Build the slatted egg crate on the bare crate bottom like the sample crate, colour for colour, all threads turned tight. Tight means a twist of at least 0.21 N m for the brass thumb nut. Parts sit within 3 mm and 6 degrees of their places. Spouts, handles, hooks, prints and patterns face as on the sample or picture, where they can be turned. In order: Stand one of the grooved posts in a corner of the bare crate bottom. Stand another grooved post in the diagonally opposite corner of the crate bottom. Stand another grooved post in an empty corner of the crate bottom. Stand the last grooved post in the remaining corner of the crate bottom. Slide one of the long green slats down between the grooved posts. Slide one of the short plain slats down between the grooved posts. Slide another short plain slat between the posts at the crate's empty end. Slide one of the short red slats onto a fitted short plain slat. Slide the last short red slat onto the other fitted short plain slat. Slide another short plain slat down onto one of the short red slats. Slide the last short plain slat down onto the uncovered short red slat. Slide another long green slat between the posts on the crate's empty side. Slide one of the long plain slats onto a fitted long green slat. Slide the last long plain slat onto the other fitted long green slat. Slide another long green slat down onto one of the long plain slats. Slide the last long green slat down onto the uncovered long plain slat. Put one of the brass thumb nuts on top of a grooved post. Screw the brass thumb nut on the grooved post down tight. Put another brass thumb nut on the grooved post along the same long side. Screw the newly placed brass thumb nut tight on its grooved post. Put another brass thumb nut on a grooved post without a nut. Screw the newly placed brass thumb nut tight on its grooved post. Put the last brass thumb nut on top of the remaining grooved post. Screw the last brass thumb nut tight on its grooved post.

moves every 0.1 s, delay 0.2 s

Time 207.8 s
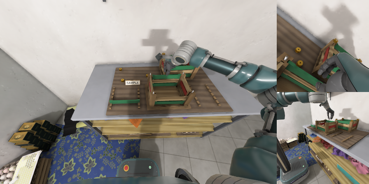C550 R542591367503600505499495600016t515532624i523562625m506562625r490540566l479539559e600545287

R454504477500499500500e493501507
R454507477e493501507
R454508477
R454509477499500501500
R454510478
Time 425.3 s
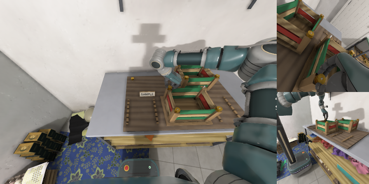C550 R550603347501600501599499488018t515529624i524562625m506564625r490543556l478541551e583530303

Ri498491497
Rt501519494m500490496
Rt501509498i499496499m500496499
R498501501t500499500i500501500m500501500
R498501501499494500500t500499500
R498500501499486500500t500498500i500502500m500502500
R498500501500476500500t500498500i500502500m500502500e520492484
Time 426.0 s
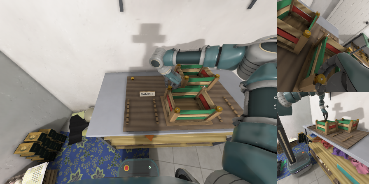C550 R550602347501600500599499486021t515528624i524563625m506565625r490543556l478541551e582530304

R498501501500467499500t500497500i500503500m500504500
R499501501500459499500i500503500
R499501501500454500500e538497467
R499500501501451500500r500499501l500499501
R499501501501449500500i500501500r500497503l501498503
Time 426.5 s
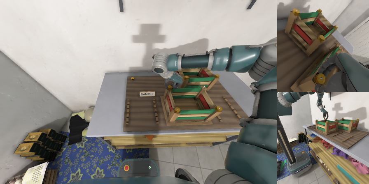C550 R550602347502600500591498542028t515525624i524567625m506569625r490543556l478541551e592527296

R499501502500449500500i500501500r500498506l500498505e550522449
R500501503501450500500i500501500
R500501503502452500500i500501500r500500503
R500500503502453500500r500500502l501500502e530514451
R499500504501456500500m500501500r500500502
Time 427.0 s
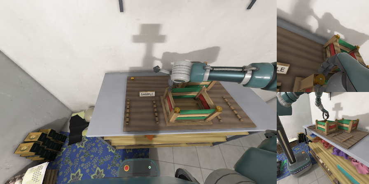C550 R550602347502600501520498598029t515524624i524569625m506569625r490540561l478539556e610534277

R498501503500461501500r500500502l501500502
R498501503500465501500r500500502l500500502
R499501502500467501500r500500502
R499502501500467500500r500500502
R498502500500466500500t499500500l500500501
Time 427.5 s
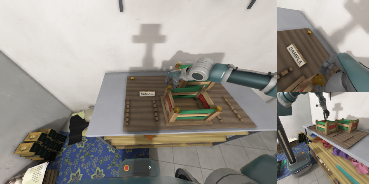C550 R550602348500600502448498585031t516524624i524569625m506570625r490540564l479539558e614536269

R497502500500464500500
R498502501500461500500
R499502501500458499500
R499502500500454499500e489506521
R499502501500451499500
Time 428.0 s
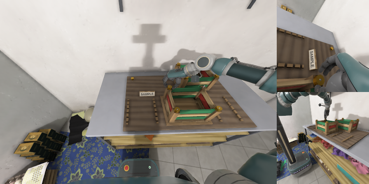C550 R550602347499600501406499535031t515524624i524569625m506570625r490540566l478539560e611540276

R499502502500449499500e479503530
R499502501499449499500
R499501501499449499500e473499529
R500502501500449499500
R500502502500451499500
